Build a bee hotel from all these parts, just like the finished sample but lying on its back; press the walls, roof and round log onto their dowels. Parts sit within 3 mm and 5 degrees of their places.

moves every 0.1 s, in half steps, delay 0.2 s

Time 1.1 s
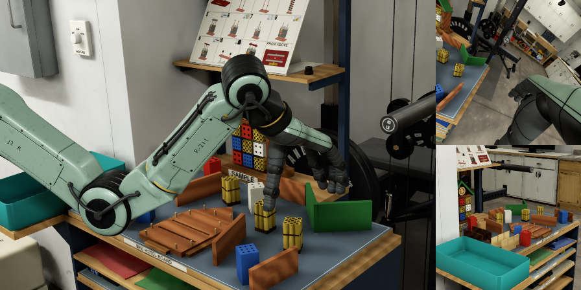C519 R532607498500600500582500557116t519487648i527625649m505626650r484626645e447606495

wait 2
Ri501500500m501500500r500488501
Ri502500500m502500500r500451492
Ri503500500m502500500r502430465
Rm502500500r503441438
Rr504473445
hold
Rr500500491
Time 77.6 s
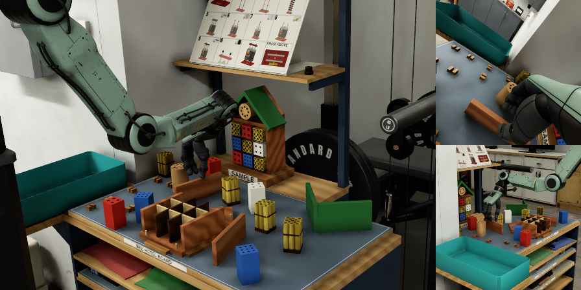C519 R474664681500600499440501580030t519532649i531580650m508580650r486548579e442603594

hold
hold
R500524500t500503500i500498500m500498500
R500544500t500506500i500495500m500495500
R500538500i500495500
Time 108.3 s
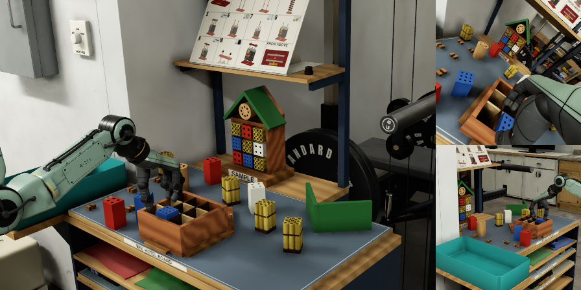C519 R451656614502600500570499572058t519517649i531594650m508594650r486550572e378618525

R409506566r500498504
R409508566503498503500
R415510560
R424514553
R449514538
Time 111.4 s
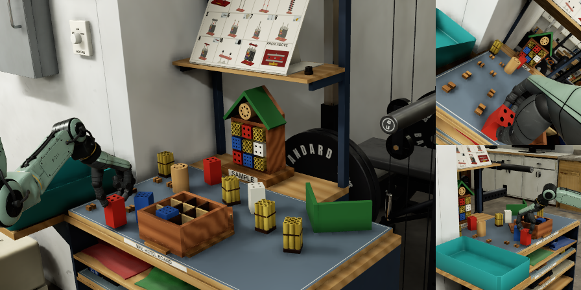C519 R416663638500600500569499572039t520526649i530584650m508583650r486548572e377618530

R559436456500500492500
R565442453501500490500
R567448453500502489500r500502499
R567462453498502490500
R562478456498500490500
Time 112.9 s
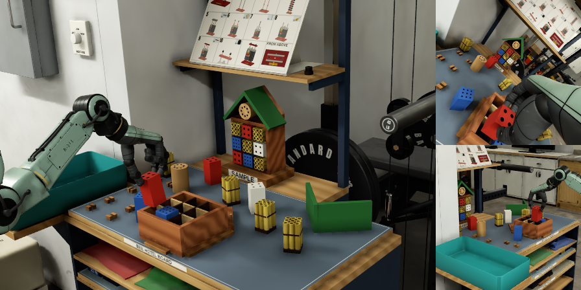C519 R446641618515599501568489572039t519525649i531584650m508584650r486552568e377618524

R489510500500500500500
R496508499502500504500
R506512500500500508500
R518520501499500518500
R524526500500500524500
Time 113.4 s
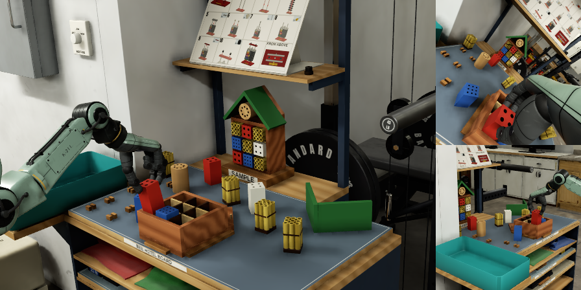C519 R444646618514599499568491573039t519525649i531584650m508584650r486552568e376618523

R518540501499500516500
R506554500
R499552499
R499538499
R500520500
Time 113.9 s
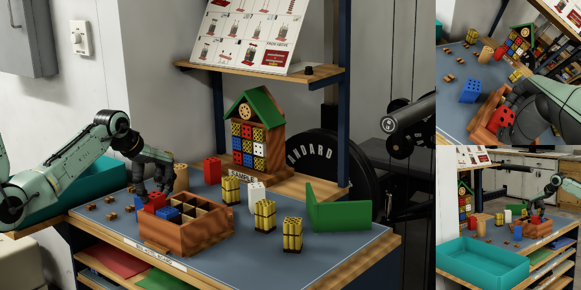C519 R448656618501600499568501573039t519525649i531584650m508584650r486552568e379618527

hold
R500502500
hold
Rt501513497i499495499m500494498
Rt500504500i500498500m500498500
R500500500t500499500i500501500m500501500
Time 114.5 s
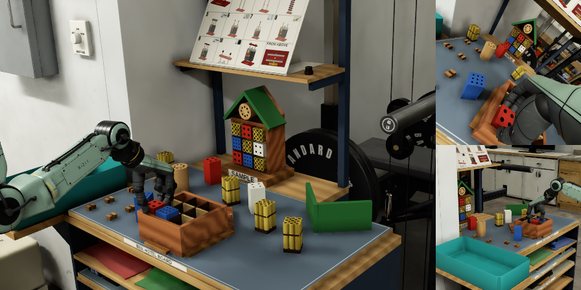C519 R448662618501600499568500573039t519525649i531584650m508584650r486552568e379618526

R500498500
Rt500499500i500501500
R500496500t500499500i500501500m500501500
R501492499t500497500i500503500m500503500
R508480500t500494500i500507500m500508500r500499503
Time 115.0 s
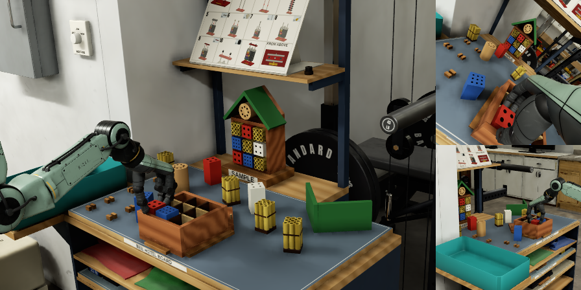C519 R448662618501600499568500573043t519523649i531585650m508585650r486552568e379618526

R523470502t500492500i500510500m500510500r500499506
R560474503t500495500i500507500r500499506
R599486504501498501500r500499506
R622496506i500501500r500498505
R630500506500498500500r500498505
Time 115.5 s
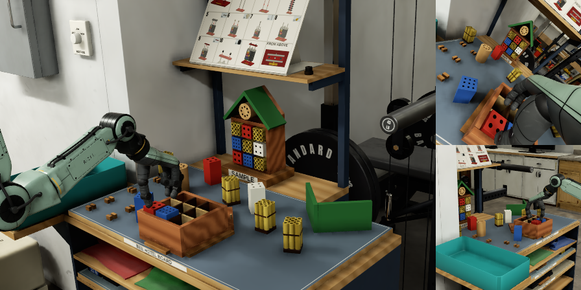C519 R454656618501600499568500573060t519516649i531595650m508595650r486551573e382618530

R632502504500498500500t500501500
R632504504501498499500
R626504505501498499500
R621504505501498499500
R611504504
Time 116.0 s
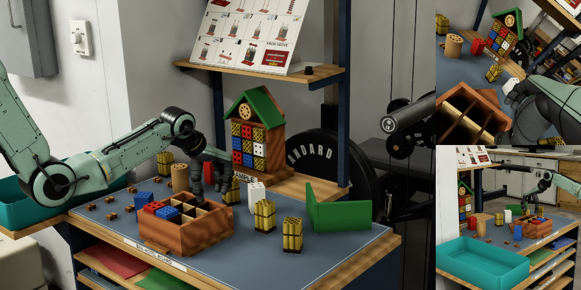C519 R490657620500600499566501575061t519516649i531596650m508596650r487548579e406611544

R598506503501498499500
R578508504
R554512503
R530514500501500496500
R509508502
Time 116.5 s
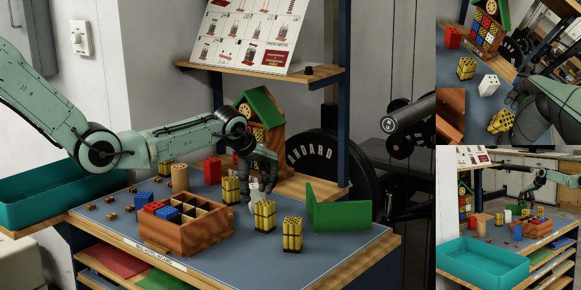C519 R519658621499600500565501576061t519516649i531596650m508596650r487548579e429597552

hold
R499500501
R500500500
R500508500t500503500i500497500m500496500
R499524501t500505500i500495500m500494500
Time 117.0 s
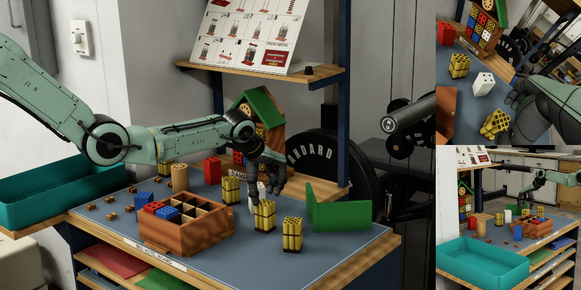C519 R523660621500600500565500576061t519516649i531596650m508596650r487548579e432594553

R499530501i500495500
R501524501t500505500i500495500m500494500
R500514500t500504500i500495500m500494500
Rt500504500i500495500m500494500
R499502499t500505500i500495500m500494500
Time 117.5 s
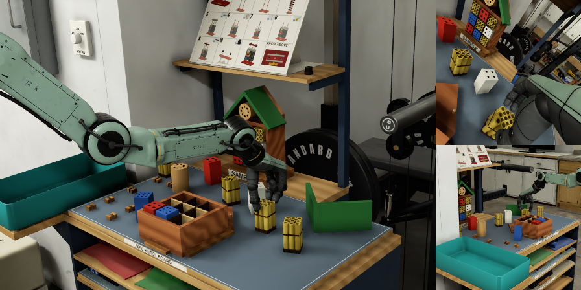C519 R523665622500600500565500576050t519521649i531590650m508590650r487548579e433593554

R500500500t500505500i500495500m500499500
Rt500500499i500495500
Rt500506499i500498500m500496499
Rt501512498i499496499m500493498r500500497
Rt502519496i499495498m500491497r500500496
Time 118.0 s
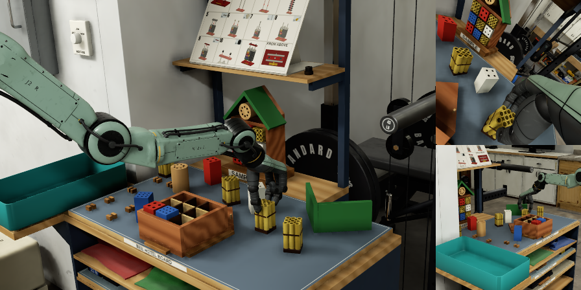C519 R523666621500600500565499576042t519523649i531584650m508585650r487548579e433593553

Ri499494498
Ri499493498m499491497r500500497
Rt501516497i499492499r500500497
R499492501r500500497
R494478503r500501497
